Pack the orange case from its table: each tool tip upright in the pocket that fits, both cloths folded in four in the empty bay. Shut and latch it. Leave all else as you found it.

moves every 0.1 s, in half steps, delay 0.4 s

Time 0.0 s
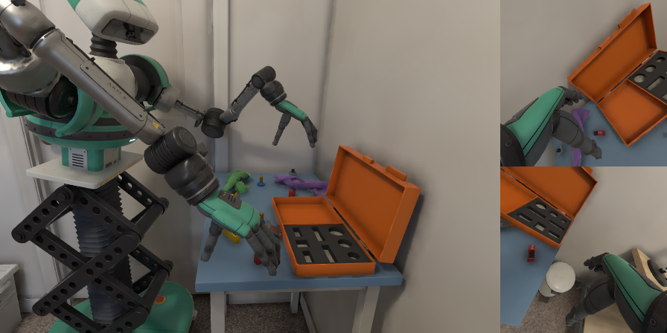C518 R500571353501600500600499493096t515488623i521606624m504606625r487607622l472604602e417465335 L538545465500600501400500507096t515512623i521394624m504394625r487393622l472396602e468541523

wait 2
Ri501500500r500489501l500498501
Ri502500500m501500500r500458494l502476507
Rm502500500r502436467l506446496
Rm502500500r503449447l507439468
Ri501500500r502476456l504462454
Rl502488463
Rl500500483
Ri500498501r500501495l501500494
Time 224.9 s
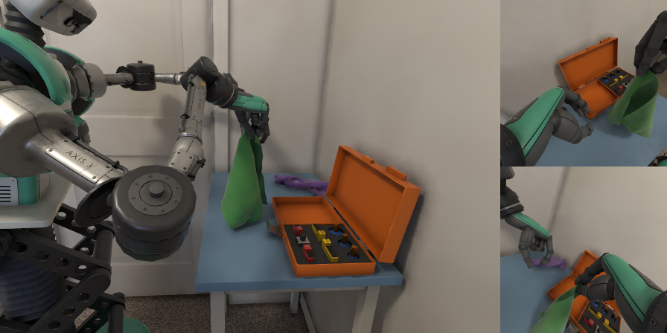C518 R506530430520591538585465539000t515538626i525550626m507552627r490543556l478541551e473537327 L505546468491589456401497515021t515471624i524435626m506435625r490459566l479461560e404500513

L509534469480516516500
L505534468480516516500
L498534469480514516500
L490530469481512514500
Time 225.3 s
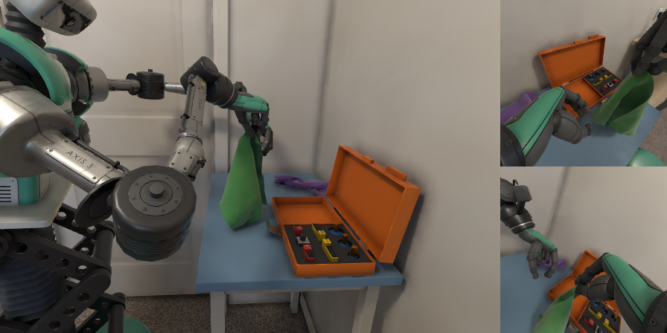C518 R506530430520591538585465539000t515538626i525550626m507552627r490543556l478541551e473537327 L506553461474579444405488527020t515471624i524435626m506436625r490459566l479461560e414507507

L483526472483512513500
L483522476487510512500
L486518481490508508500
L490512488493506505500
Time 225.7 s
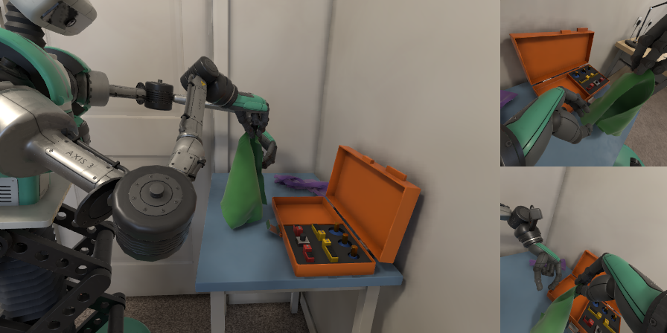C518 R506530430520591538585465539000t515538626i525550626m507551627r490543556l478541551e473537327 L507560454458565437411482541020t515471624i524435626m506436625r490459566l479461560e423515496

L495504493
L496500497500500502500
hold
hold
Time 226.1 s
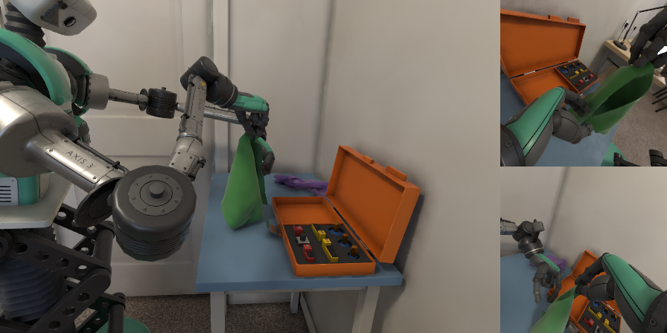C518 R506530430520591538585465539000t515538626i525550626m507551627r490543556l478541551e473537327 L503565449448555434416479549020t515471624i524435626m506436625r490459566l479461560e426520490

hold
hold
hold
hold
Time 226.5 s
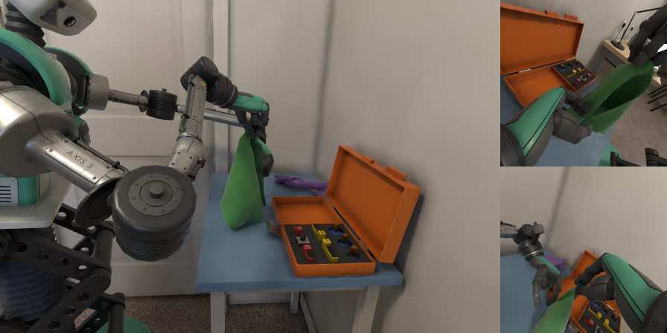C518 R506530430520591538585465539000t515538626i525550626m507551627r490543556l478541551e473537327 L502565448447553434416479551020t515471624i524435626m506436625r490459566l479461560e427521490

hold
L500500500
hold
hold
hold
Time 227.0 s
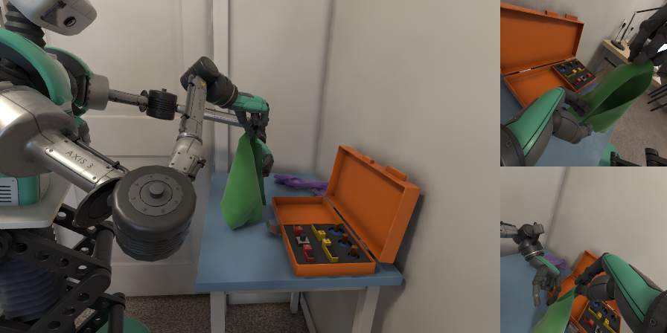C518 R506530430520591538585465539000t515538626i525550626m507551627r490543556l478541551e473537327 L502566448447553434416479551020t515471624i524435626m506436625r490459566l479461560e427521490

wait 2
L498500498
L498504498
L497508495
L496510491
L496510489
L496512489
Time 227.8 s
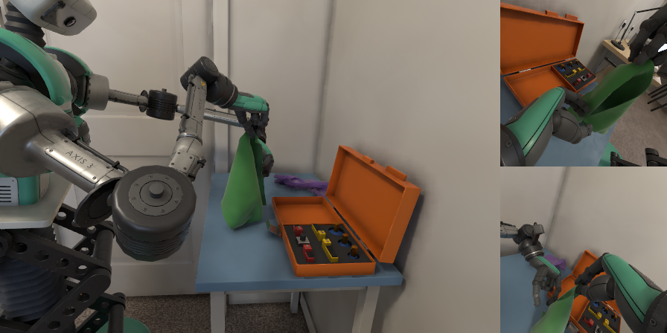C518 R506530430520591538585465539000t515538626i525550626m507551627r490543556l478541551e473537327 L502566448447553434416479551020t515471624i524435626m506436625r490459566l479461560e427521490

L494512489
L492510490
L490508490
L490508490
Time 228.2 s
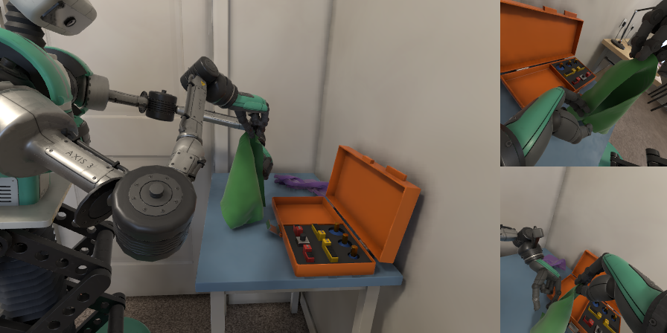C518 R506530430520591538585465539000t515538626i525550626m507551627r490543556l478541551e473537327 L502568446447553434416479551020t515471624i524435626m506436625r490459566l479461560e426522490

L489508492
L489508492
L491506492
L495502495
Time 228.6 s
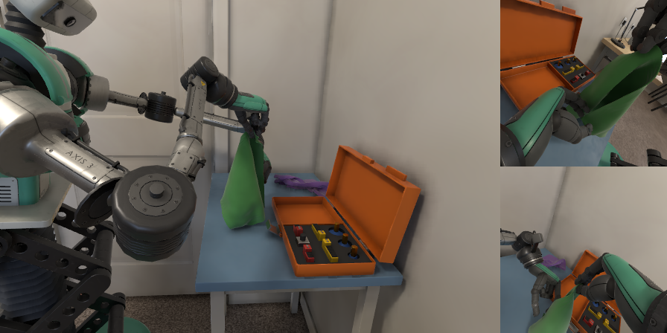C518 R506530430520591538585465539000t515538626i525550626m507551627r490543556l478541551e473537327 L500570444447553434416479551020t515471624i524435626m506436625r490459566l479461560e425524491

hold
hold
hold
hold
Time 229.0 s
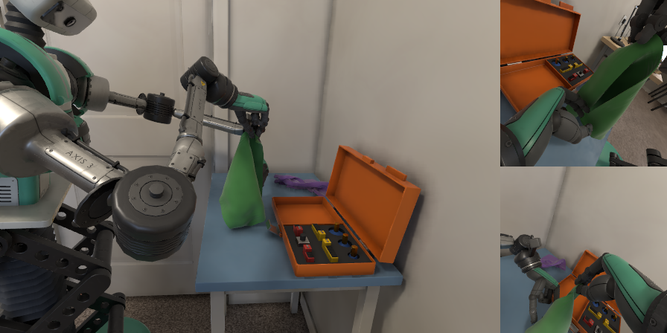C518 R506530430520591538585465539000t515538626i525550626m507551627r490543556l478541551e473537327 L498572442447553434416479551020t515471624i524435626m506436625r490459566l479461560e423525493

hold
hold
hold
hold
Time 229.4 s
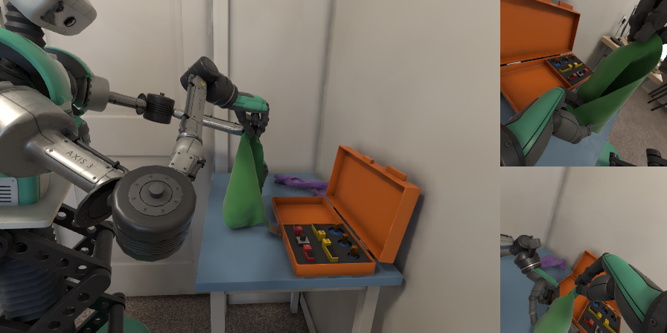C518 R506530430520591538585465539000t515538626i525550626m507551627r490543556l478541551e473537327 L498572442447553434416479551020t515471624i524435626m506436625r490459566l479461560e423525493

hold
hold
Li500502500m500501500
Lt500495500i500506500m500505500
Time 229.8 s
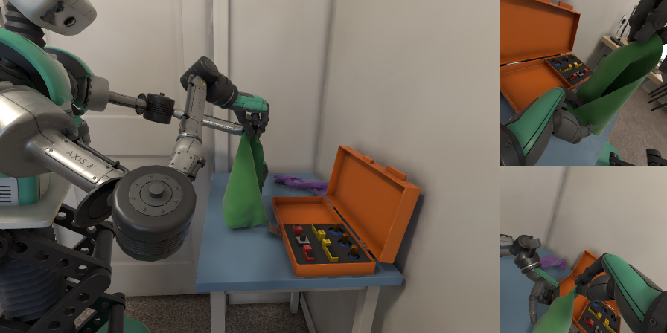C518 R506530430520591538585465539000t515538626i525550626m507551627r490543556l478541551e473537327 L498572442447553434416479551020t515471624i524435626m506436625r490459566l479461560e423525493

hold
Li500506500m500505500
Lt500496500i500506500m500505500
Lt500496500i500506500m500505500
Lt500496500i500506500m500505500
Lt500496500i500506499m500506499
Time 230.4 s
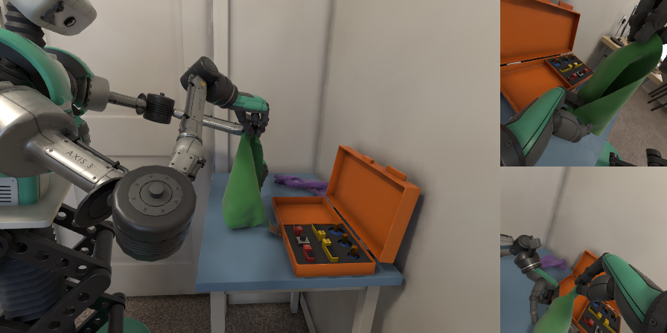C518 R506530430520591538585465539000t515538626i525550626m507551627r490543556l478541551e473537327 L498572442447553434416479551013t515468624i524440626m506440626r490459566l479461560e423525493

Lt500496500i500506499m500505500
Lt500495500i499505499m500505500
Lt500494500m500506500
Lt500494498m500503498
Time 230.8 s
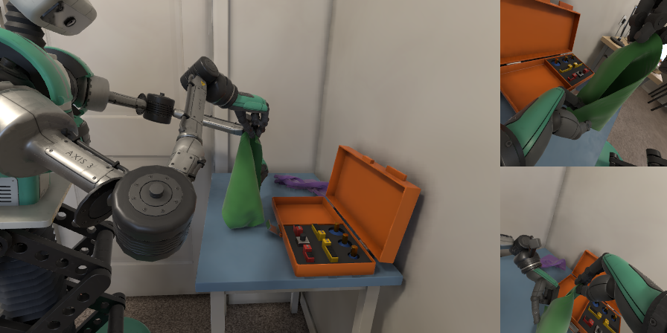C518 R506530430520591538585465539000t515538626i525550626m507551627r490543556l478541551e473537327 L498572442447553434416479551002t515463624i524447626m506445626r490459566l479461560e423525493

Lt501489496i498506498m500506496r500500499l500500499
Lt501484495i498508497m499508495r500500497l501500497
hold
L500500502r500500497
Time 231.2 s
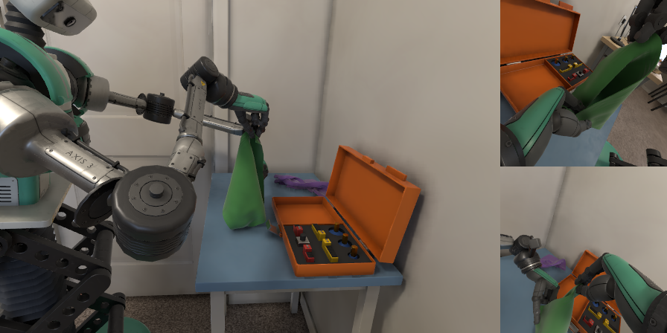C518 R506530430520591538585465539000t515538626i525550626m507551627r490543556l478541551e473537327 L498572442447553434416479551000t515463626i525450626m506448627r490459566l479461560e423525493

Lr500500497l501500498
L502500500l500500498
L502500500r500500497l500500498
L502500500l500500498
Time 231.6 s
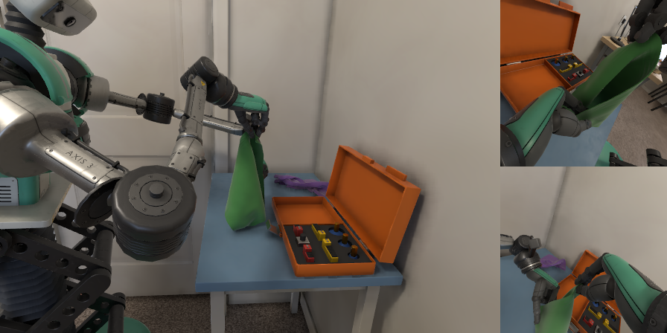C518 R506530430520591538585465539000t515538626i525550626m507551627r490543556l478541551e473537327 L498572442447553434416479551000t515463625i525451625m506448627r490459563l479461557e423525493

L502500502r500499497l500499498
L502498502l500499498
L502498502r500499498l500499498
L504500501r500499498
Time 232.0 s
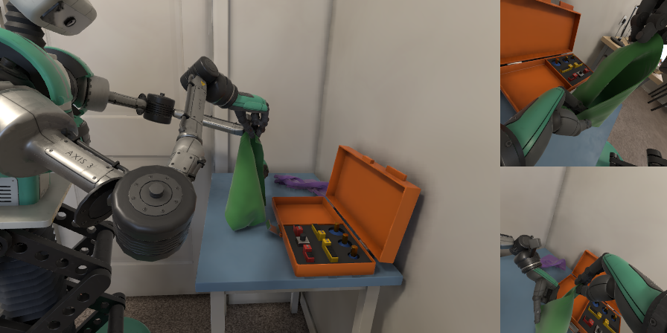C518 R506530430520591538585465539000t515538626i525550626m507551627r490543556l478541551e473537327 L498572442447553434416479551000t515462626i525451625m506448627r490460560l479461555e423525493

L504500501l500499499
Lr499499499l500499499
Lr499499499
L500500502
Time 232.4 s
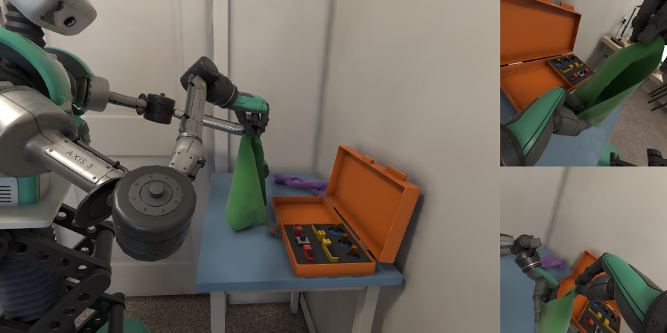C518 R506530430520591538585465539000t515538626i525550626m507551627r490543556l478541551e473537327 L499572443447553434416479551000t515462626i525451625m506448627r490459558l478459552e424525492

hold
Lr500499500
L500498500
hold
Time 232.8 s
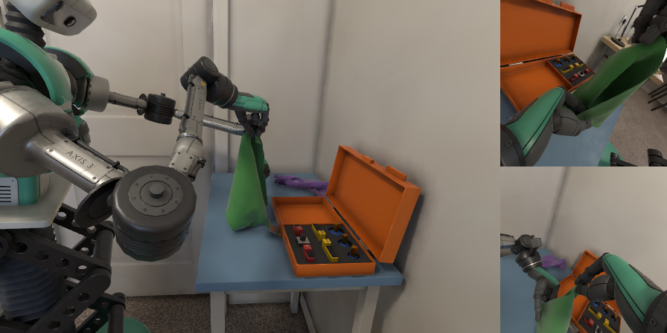C518 R506530430520591538585465539000t515538626i525550626m507551627r490543556l478541551e473537327 L499572443447553434416479551000t515462626i525451625m506448627r490458556l478458551e424525492

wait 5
L499498504500500498500
R498500500500502500500 L498494510503498495500
R498500502502504500500 L498488518506496491500
R498498502502506502500 L497484526508496489500
R500498500502508502500 L498482530509496488500
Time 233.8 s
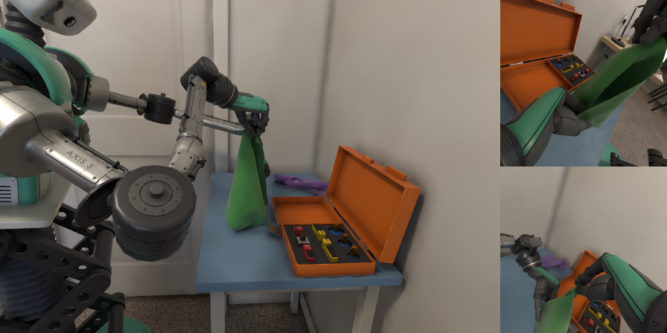C518 R506530430520591538585465539000t515538626i525550626m507551627r490543556l478541551e473537327 L499572443447553434416479551000t515462626i525451625m506448627r490457556l478458551e424525492

R500498500502508502500 L497480532509496486500
R498500500500506502500 L497478532509496486500
R498500500500506502500 L497476532509496488500
R498498502502506502500 L497474532509496488500
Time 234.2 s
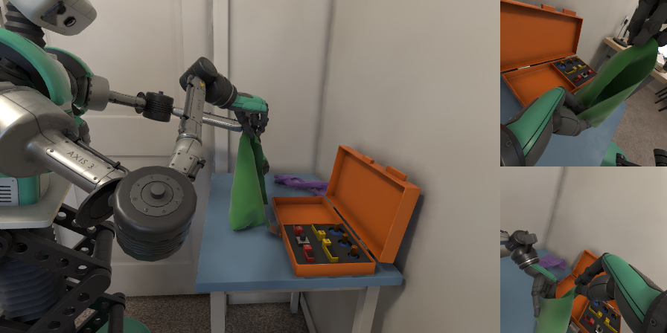C518 R506530431520590538586465537000t515538626i525550626m507551627r490543556l478541551e473538328 L499570447451559435414482548000t515462626i525451625m506448627r490457556l478458551e421523496

R498498502502506502500 L498474530509496488500
R500498500502506502500 L498472528509496488500
R500500500500506500500 L498470528509496488500
R498500500500506500500 L498470528509496488500
